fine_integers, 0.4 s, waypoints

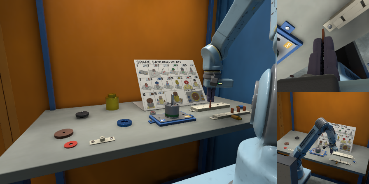R 436 -222 84, 0 -1 -100, -48 -88 0, 2. Camera -29 265 229, 93 -31 -18, -32 -95 -1
43571,-22200,8436,30376,-7768,73,201

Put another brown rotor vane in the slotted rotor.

44925,-14173,10745,27394,-15300,-65,0
